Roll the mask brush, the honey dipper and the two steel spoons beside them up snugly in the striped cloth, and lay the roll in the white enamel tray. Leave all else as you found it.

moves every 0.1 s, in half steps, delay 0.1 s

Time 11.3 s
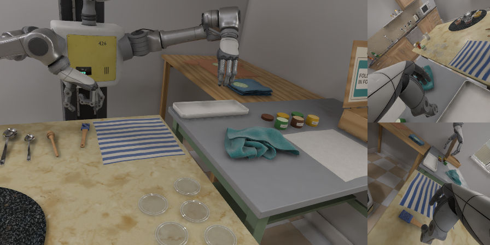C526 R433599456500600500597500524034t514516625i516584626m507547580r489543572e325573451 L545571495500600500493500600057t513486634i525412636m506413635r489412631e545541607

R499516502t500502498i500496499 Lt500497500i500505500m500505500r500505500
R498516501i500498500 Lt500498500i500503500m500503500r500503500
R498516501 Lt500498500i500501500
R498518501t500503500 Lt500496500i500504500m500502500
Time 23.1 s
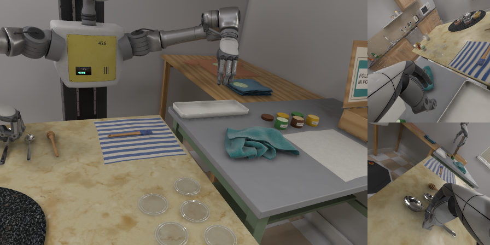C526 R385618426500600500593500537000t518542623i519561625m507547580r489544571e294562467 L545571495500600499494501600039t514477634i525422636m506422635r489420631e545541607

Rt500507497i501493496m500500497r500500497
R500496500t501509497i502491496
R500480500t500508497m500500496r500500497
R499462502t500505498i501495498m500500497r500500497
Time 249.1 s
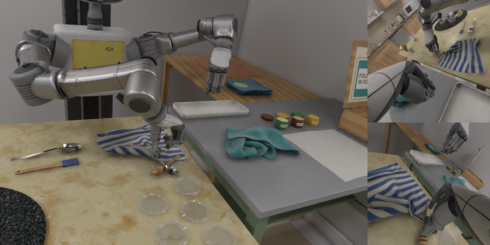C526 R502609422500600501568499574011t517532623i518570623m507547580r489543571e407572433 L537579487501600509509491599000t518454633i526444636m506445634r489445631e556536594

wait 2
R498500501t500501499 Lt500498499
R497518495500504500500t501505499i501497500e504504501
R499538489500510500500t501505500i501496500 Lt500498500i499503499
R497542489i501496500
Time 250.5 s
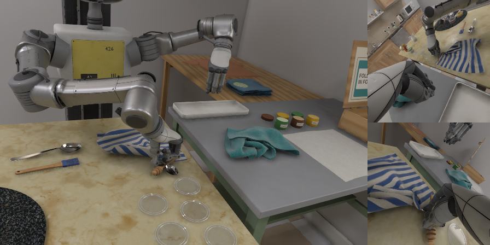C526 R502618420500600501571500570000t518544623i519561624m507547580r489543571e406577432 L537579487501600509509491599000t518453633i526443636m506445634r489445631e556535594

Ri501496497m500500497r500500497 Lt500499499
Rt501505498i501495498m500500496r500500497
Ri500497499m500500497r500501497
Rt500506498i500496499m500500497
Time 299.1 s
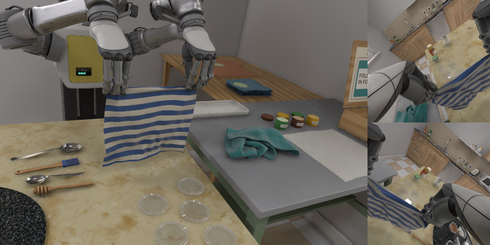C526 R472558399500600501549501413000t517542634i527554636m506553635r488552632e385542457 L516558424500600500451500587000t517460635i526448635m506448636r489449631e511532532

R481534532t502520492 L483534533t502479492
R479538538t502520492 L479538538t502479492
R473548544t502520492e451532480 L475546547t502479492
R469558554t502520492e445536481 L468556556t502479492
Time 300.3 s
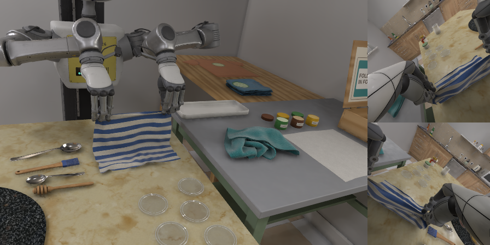C526 R456591428501600499549499413000t517542634i527554636m506553635r488552632e355563447 L499591453501600499450501587000t517459635i526448635m506448636r489449631e533542554

R465562561t502520492 L467562559t502479492
R465562561t502520493e475532499 L467560559t502480492
R468556557t502520493 L468554557t502479492
R469548554t502520492 L468548556t502479492
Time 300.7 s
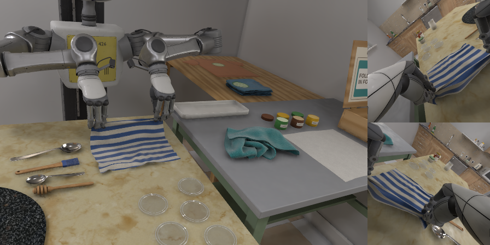C526 R449604441501600500549499413000t517542634i527554636m506553635r488552632e349571447 L492604465501600499451501587000t517460635i526448635m506448636r489449631e537549558

R469540552t502520492 L471540552t502479492e508518508
R472534550t502520492 L472536550t502480492e508514508
R475526545t502520492 L476524543t502480492
R479520540t502520492 L479518540t502480492
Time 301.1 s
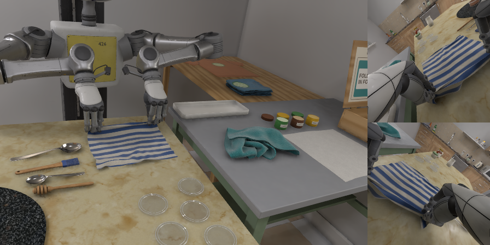C526 R443613451501600500549499413000t517543635i527554636m506553635r488552632e345576448 L486613476500600499451501587000t517459635i526448635m506448636r489449631e539553560

R480514534t502520492 L480514534t502479492
R481510530t502520493 L483510533t502479493
R486504519t502520493 L488504522t502479493
R493502509t502520492 Lt502479492
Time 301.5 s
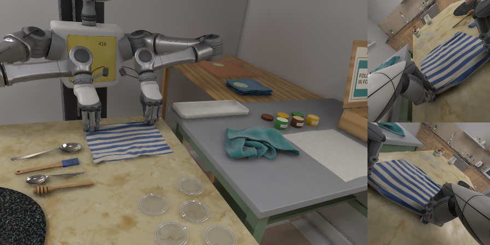C526 R439616458501600500549500413000t517543635i527554636m506553635r488552632e343579448 L483616482500600500450501587000t517460635i526448635m506448636r489449631e540555561

Rt502520492 Lt502480492
Rt502520492 Lt502480492
R499498502t502520492 Lt502480492
R499502502t502520492 L500502500t502480492
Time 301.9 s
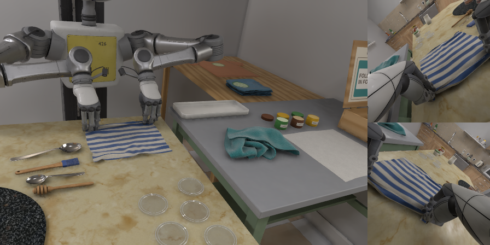C526 R438617460500600500549500413000t517543635i527554636m506554635r488552632e343579448 L482617484500600500451500587000t517459635i526448635m506448636r489449631e540555561

R500506500t502520492 L500508500t502480492
Rt502520492 Lt502480492
Rt502520492 Lt502479493
Rt502520492 Lt502479493
Rt502520492 Lt502479493
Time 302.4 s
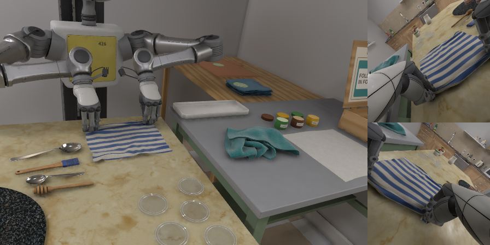C526 R438617460500600500549500413000t517543635i527554636m506554635r488552632e343580448 L482617484500600500451500587000t517459635i526448635m506448636r489449631e540555561

Rt502520492 Lt502480492
Rt502520493 Lt502480492
Rt501511496i497495498m501502500r500507501 Lt501488495i498503499m500499499r500493501
R497502503t498492499i498512501m501516501r500517501 L499504504t498506499i500485502m500485501r500483502
Rt496477500i498524501m501529502r500527500 L498504506t497520499i500473501m500475500r500470502
R496502505t496474500i498526499m500524500r501520500 L498502506t496524500i500472499m500471501r500479500
R495504505t497482500i498523498m500517499r501509499 L498502508t497517500i498475498m500479498r500490498
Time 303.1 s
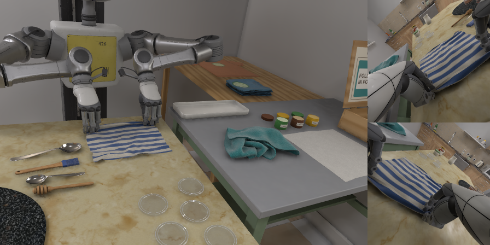C526 R438617460500600500549500413013t516536634i525562636m507568636r488568632e343580448 L481618484500600500451500587012t516465634i525438636m506435636r489432633e540556561

R494504507i498517497m500509498r500507499 L498502508i498483498m500487499r500494498
R494502507t500499500i499512498m500506499 L495500509t500501500i499495499
R495500509i500508499m500504500 L495500509i501503501m500498500r500496500
R495500509i501499501m500501501 L495500509
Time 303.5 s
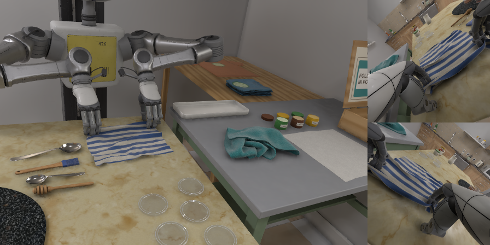C526 R437618461500600500549500413052t513520634i523588633m507586634r489581631e343580448 L481618486500600500451500587052t513481634i524412634m507413635r489418631e540556561

R495500509i501494502 L495500509m500502500
R493500509t500498500i501492502m500498501 L495500509m500503501
R493500509m500497501 L496500507t500501501i500502501m500503501
R494500507i500495501m500497501 L496502507i500502500
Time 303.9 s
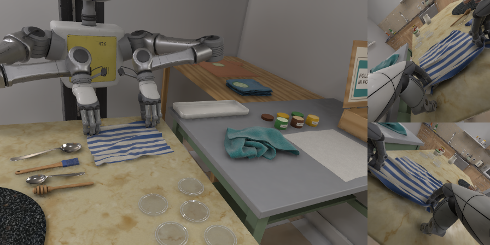C526 R436618462500600500549500413051t513519634i525586635m507587635r488583631e342580448 L480618487500600500451500587049t513481634i525416635m507415635r489417631e540556561

R496502507m500497500 L495504509m500502500
R495502509i500497500 L495508509t500501500m500502500
R495502509m500498500 L495508509
R496504507m500499500 L495506509t499505500i500499500
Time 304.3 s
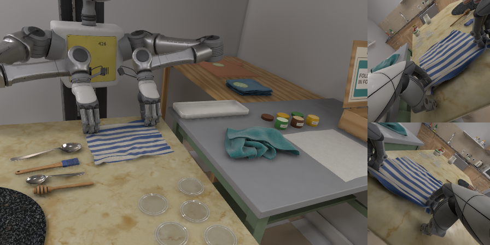C526 R435617463501600500549499413048t513519634i525583636m506583635r488583631e342580448 L480618488500600500451500587044t514478634i525418635m506417635r489417631e540556562

R496502505
R496502505 L498504506t499506500
Lt499506500
hold
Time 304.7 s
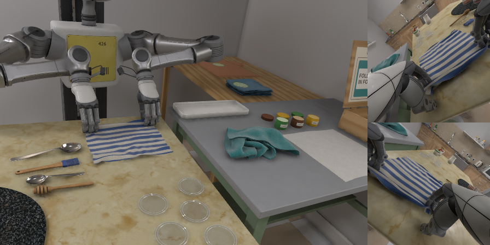C526 R435617464501600500549499413048t513519634i525582636m506582635r488583631e342580448 L479618489500600500451501587045t514479634i525417635m506418635r489417631e540556562

hold
hold
R499488502i500499500m500501500 L499488502
R500470500 L500472500
R504454493i500501500 L504454493t500499500
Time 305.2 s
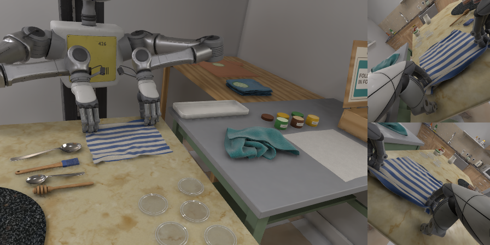C526 R435617464500600500549500413047t513519634i525581636m506582635r488583631e342580448 L479617489500600500451500587050t513484634i525417635m507418635r489417631e540556562

R506444485 L508444488t500497500m500499500
R513436477m500499500 L512436478
R515438475 L514436473
R511460484 L509456482
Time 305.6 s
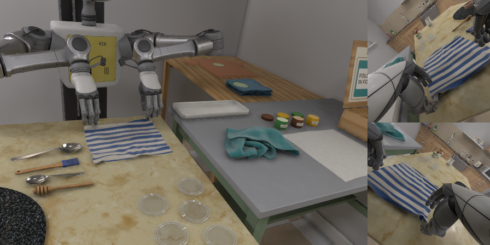C526 R436606461500600500549500413048t513519634i525582636m506583635r488583631e343573448 L481607487500600500451500587049t513482634i525417635m507417635r489417631e540549563

R504484495
L500498500
hold
hold
hold
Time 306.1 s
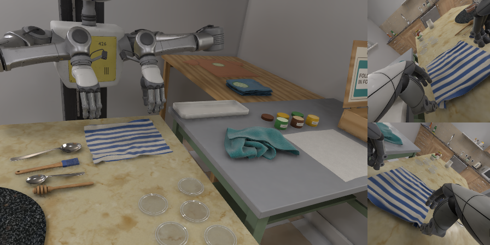C526 R438601459500600500549500413048t513519634i525582636m506582635r488583631e344570447 L482602484500600500451500587048t513482634i525417635m507417635r489417631e539546564

hold
R499500502 L499500502
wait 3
R517504469 L513504468e495506486
R533510439 L524510434e492508475
R544516423 L531514417
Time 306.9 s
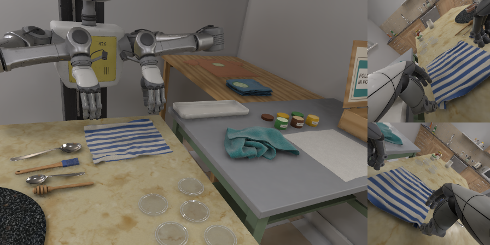C526 R439602457500600500549500413048t513519634i525582636m506582635r488583631e345570447 L483602482500600500451500587048t513482634i525417635m507417635r489417631e539546563

R542516422 L531514417
R542512424e525506499 L531510419
R541512426 L532512422
R539518432 L528518427
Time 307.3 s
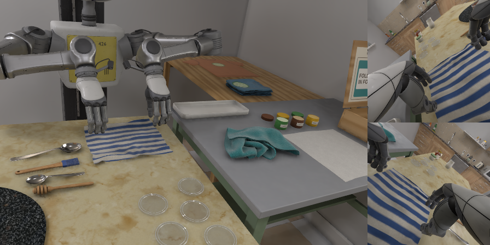C526 R448605441499600501549501413048t513519634i525582636m506582635r488583631e349572447 L490605465500600501450499587048t513482634i525417635m507417635r489417632e536549555

R535526441 L526526437
R522536458 L519536455
R513544477 L511544476e493528481
R505542491 L505542491
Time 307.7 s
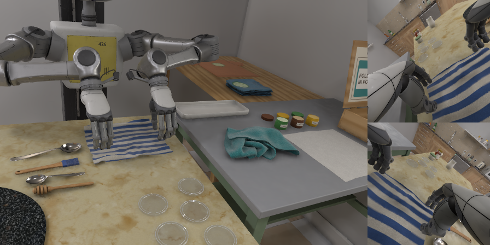C526 R455610429499600501549501413048t513519634i525582636m506582635r488583631e354575447 L495609452500600501451499587048t513481634i525417635m507417635r489417632e533554549

R502532499 L501532496
R500518500 L502518501
hold
Rm500501500
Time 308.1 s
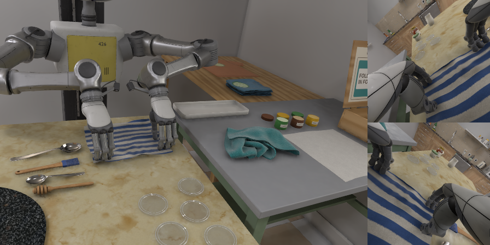C526 R456618427500600500549500413048t513519634i525582635m506582635r488583631e354580448 L496618450500600500451500587048t513481634i525417635m507417635r489417632e533558547

hold
Ri500501500
Rm500501500 L498502499
R500502500 L500504500
R503502497 L503506497
R507502491m500501501 L507506491
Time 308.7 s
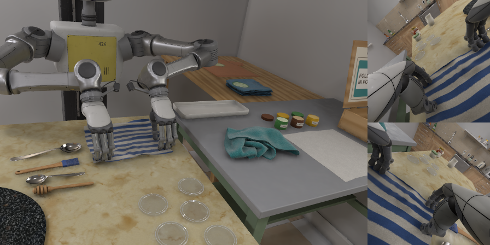C526 R456618427500600500549500413048t513518634i525582635m506582635r488583631e354580448 L496618450500600500451501587048t513482634i525417635m507418635r489417632e533559547

R510502486t500501500 L510506486
R513502483 L513506483t500497500
R514502479i500502500 L516506480m500499501
R516502480m500502501 L516506480
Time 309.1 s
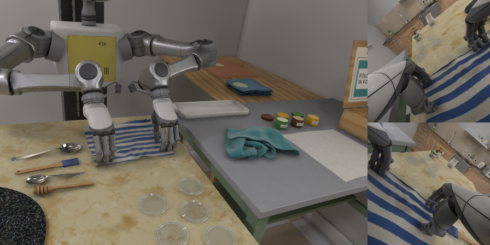C526 R458618424500600500549500413047t513519634i525582635m506582635r488583631e356580448 L498618447500600500451500587049t513483634i525418635m507418635r489417632e532559546

R517502478m500503501 L518506478t501496500i500499501
R517502478 L518506478
R517502478 L516506480m500498501
R516502480 L516506480i500497500m500498501
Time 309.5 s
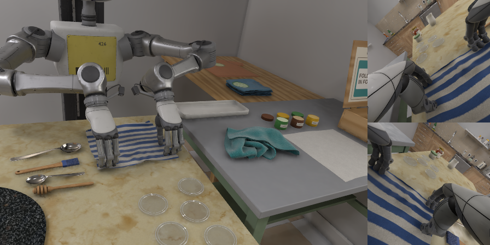C526 R462618419500600500549500413048t513519634i525584635m506582635r488583631e360580448 L502618442500600500451501587045t514480634i525419636m506418635r489417632e531560544

R517502478i500500501 L517506478
R515502477 L517504478m500497501
R514502479i500499500m500503501 L516506480i500498500
R513502483 L515506483
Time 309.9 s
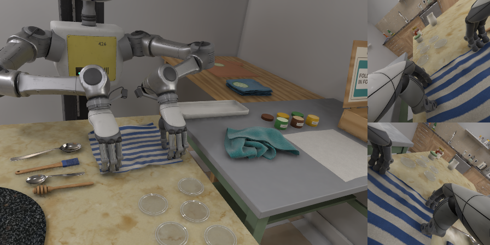C526 R465618415500600500549500413048t513519634i525583636m506583636r488583631e363579448 L505618438500600500451501587046t514480634i525417635m506419635r489417632e529561542

R509502490 L509504490t500500501
Lt500501500
R500502500m501502500 Lm500496501
Li500501500
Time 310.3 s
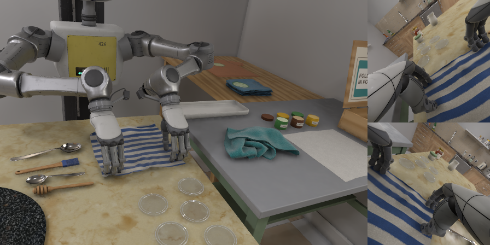C526 R467618412500600500549500413048t513519634i525582635m507583635r488583631e366579449 L507618435501600500451501587048t513481634i525416635m506418635r489417632e528561541

Lt500499500
Lt500499500
Li500501500
R501502498m500501501 L503504497i500501500
R504502493i500501500m499501501 L506504493
R508502488 L508504488m500498500
R511502484 L509504484
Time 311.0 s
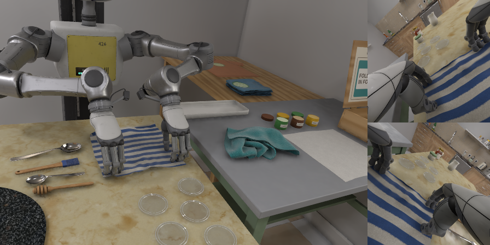C526 R467618412500600500549500413048t513519634i525582635m507583635r488583631e366579449 L507618434501600500451501587048t513481634i525418635m507417635r489417632e528561540

R511502484 L509504484
R509504484 L508504486
L507504491
R501502496
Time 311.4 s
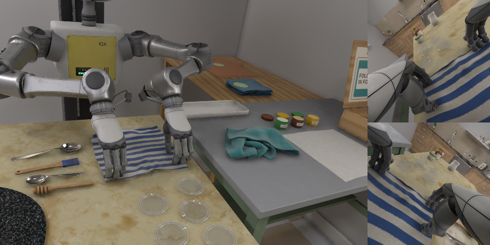C526 R469618409500600500549500413048t513519634i525583635m506583635r488583631e369579449 L509618431500600500451500587048t513481634i525419635m507416635r489417632e526562538

L500504500
Li500498501m500500501
R499500502 L500500500
R499484502 L499478502i500498500
R499464502m501502500 L501450504502502501500
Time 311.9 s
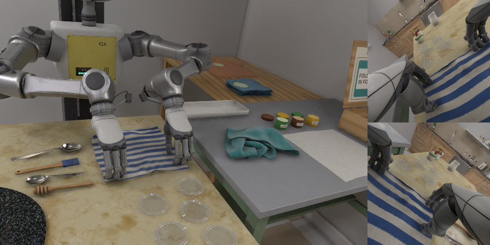C526 R469618408500600500549500413048t513519634i525583635m506583635r488583631e369579449 L509618430501600500451501587047t513481634i525418636m507416636r489417632e526562538

R491448502m501500500 L511428520502508501500m500501500
R480448505m500499499 L526424540502518501500t500501500i500501500m500501499e526460540
R465456505 L542426559501526502500i500501500e540456565
R453466504m500499500 L551430572503532503500
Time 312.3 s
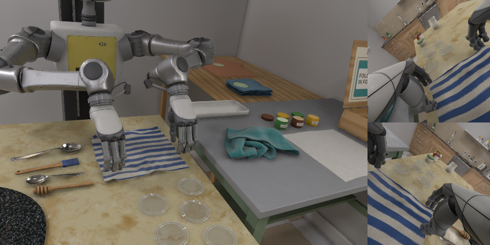C526 R468610408500600500549500413048t513519634i525583635m507584636r488583631e368575449 L512606434500600501456499590047t513481634i525417635m507417636r489417632e529555543

R441472502 L555430577506534502500
R435474503 L555430577506536502500
R432474504e441484496 L553434579506536502500
R432476504 L551438585506534502500
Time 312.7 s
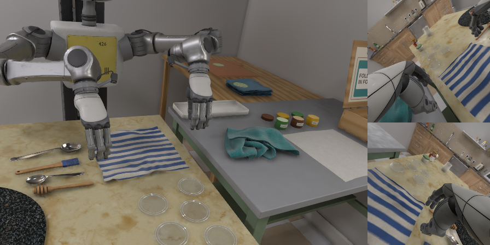C526 R457603408500600500549500413048t513519634i525583635m507583636r488583631e357572447 L523592449500600503478497598048t513481634i525418635m507417635r489417632e537547559

R435474503 L545448593506528502500
R433474502 L538456602506524502500
R434474505 L535464607506522502500
R435474503 L532466604506522500500e513484582
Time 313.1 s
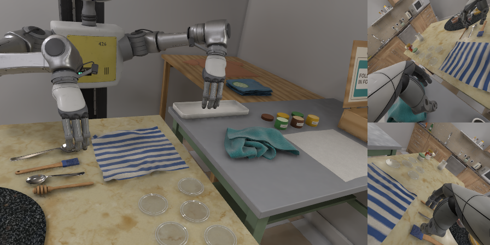C526 R443599409500600500549500413048t513519634i525583635m507583636r488583631e344569447 L533581467500600506499494600048t513481634i525418635m507417635r489417632e543543577

R458484503 L520478570504514501500
R481494501 L509490529502506501500
hold
R501500498
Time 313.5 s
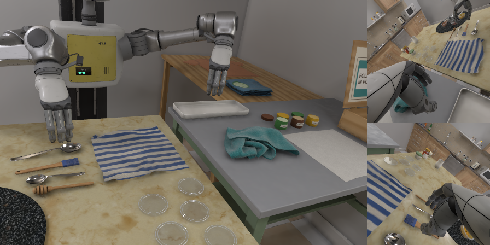C526 R434595409500600500549500413048t513519634i525583635m507583636r488583631e336567449 L537576482501600508510492599048t513481634i525418635m507417635r489417632e545541589

hold
Rt499497501i499503501m499496498 L497496503
Rt498489502i497513502m499482488r500490497
Rt497479501i495519501m499467468r500467478
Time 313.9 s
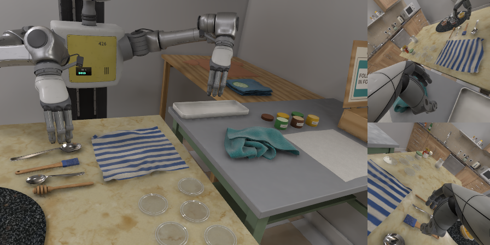C526 R434595409500600500549500413048t513519634i525583635m507583635r488583631e336567449 L537577482501600508510492599048t513481634i525418635m507417635r489417632e545541589

Rt496477499i494524498m500470458r500462456
Rt497482497i494517497m501486463r500476451
Rm501496480r500494466
Rm501498492r501499484
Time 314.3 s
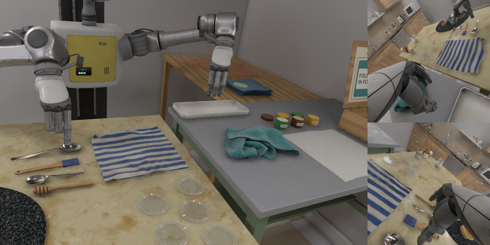C526 R434595409500600500549500413069t509494634i518610635m506547591r488544589e336567449 L537577482501600509510491599048t513481634i525418635m507417635r489417632e545541589

Rm500499495r501499493
Rm500500496
hold
hold
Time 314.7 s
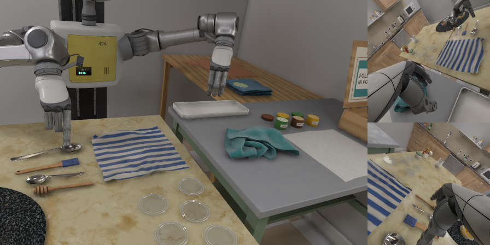C526 R434595409500600500549500413074t509490633i516613634m507547581r489543572e336567449 L537577482501600508510491599048t513481634i525418635m507417635r489417632e545541589

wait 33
R496504501t500504501i500494502
R494512500t501507501i500491501
R492516498t501510501i500488501
R492514498t502511500i500489500
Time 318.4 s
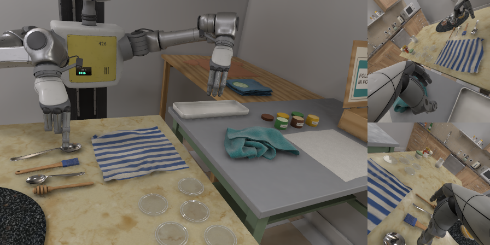C526 R434597409500600500549500413068t509493634i516607636m507547581r489543571e335568449 L537577482501600508510491599048t513481634i525418635m507417635r489417632e545541589

R492514498t502510500i500490498
R494514498t502509497i500490494
R494516498t502509494i500490491
R494514498t502510491i500491490
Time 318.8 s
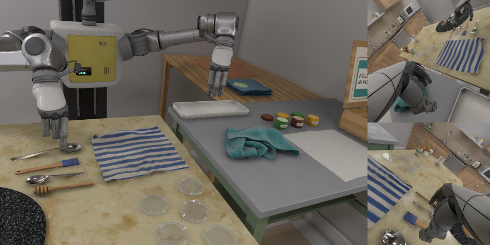C526 R433600408500600500549500413044t512508633i516590632m507547581r489543571e334570449 L537577482501600508510491599048t513481634i525418635m507417635r489417632e545541589

R492514498t503510491i501491494
R492514498t502509494i500496497
R492516498t500502497i500496499
R494516498i500498500
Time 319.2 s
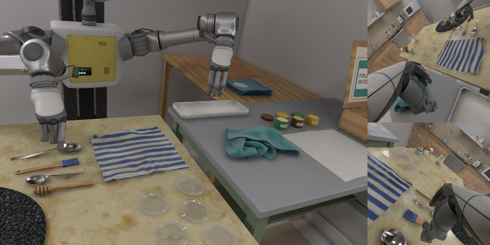C526 R431603407500600500549500413028t514519623i517580624m507547581r489543571e333571449 L537577482501600508510491599048t513481634i525418635m507417635r489417632e545541589

R494514498t500499500
R492514500t500502500
R492514500t500501501
R492514498t500503500i501497499m500500499
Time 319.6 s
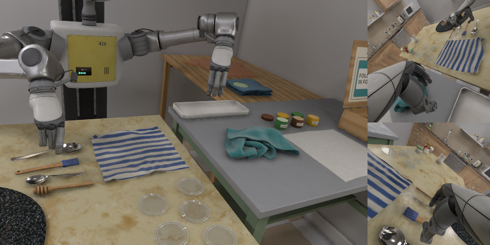C526 R430607407500600500549500413027t515519622i517579624m507547581r489543571e332573449 L537577482501600508510491599048t513481634i525418635m507417635r489417632e545541589

R496508499t500500499i500500499
Rt500499500
Rt500502500i499502501
Ri500501501m500500501
R498504501t500502500i500499501
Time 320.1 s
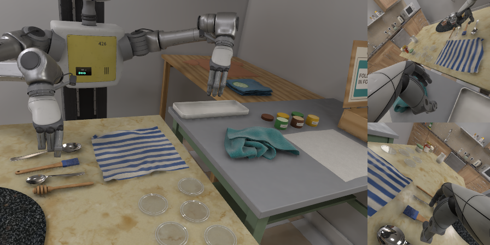C526 R430609406500600500549500413026t515520623i517578623m507547580r489543571e331574450 L537577482501600508510491599048t513481634i525418635m507417635r489417632e545541589

R498530501t501504500i501495500
R498554501t501505500i501495500
R498554501t501505500i501494500e499526502
R498536501t501505500i500495500
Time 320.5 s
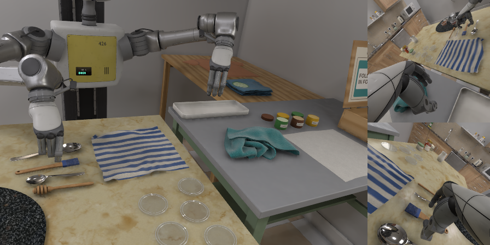C526 R430615406500600500549500413020t515525623i518575624m507547581r489543571e330578450 L537577482501600508510492599048t513481634i525418635m507417635r489417632e545541589

R499516502t501505500i500495500
R499508502t501505500i501495500
Rt501505500i501494500
Rt501505500i501494500
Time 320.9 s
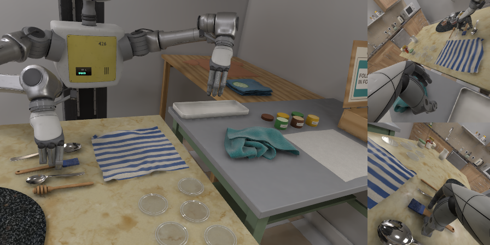C526 R429620406500600500549500413011t516531623i518569624m507547580r489543571e330580450 L537577482501600508510491599048t513481634i525418635m507417635r489417632e545541589

Rt501505500i500494500
Rt501505500i500494500
Rt500502499i500498499
Rt500504498i501496497m500500498r500500499
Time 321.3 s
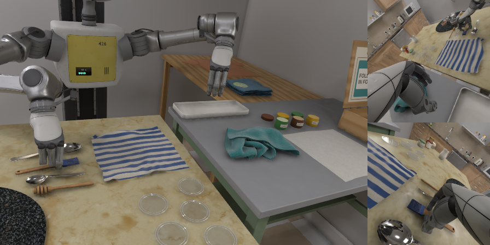C526 R429620406500600500549500413004t517536623i519564625m507547580r489543571e330580450 L537577482501600508510491599048t513481634i525418635m507417635r489417632e545541589

Rt500505498i501495497m500500497r500500497
Rt500506499i501495498m500500496r500500497
R499496502t500506498m500500496r500500497
R499484502t501507498i501494498m500500497r500500497
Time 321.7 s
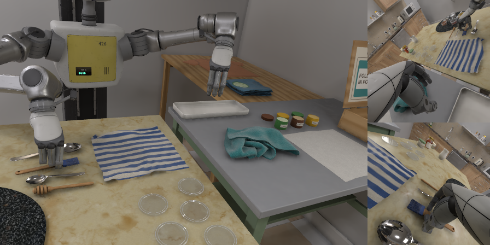C526 R429620406500600500549500413003t517536622i519563623m507547578r489543569e330580450 L537577482501600508510491599048t513481634i525418635m507417635r489417632e545541589

R499464502t501507498i501492497m500500497r500500497
R499430502t500508497i501492496m500500497r500500497
R503408505t500509497i501491496m500500497r500501497
R521416520t501509497m500500497r500501497
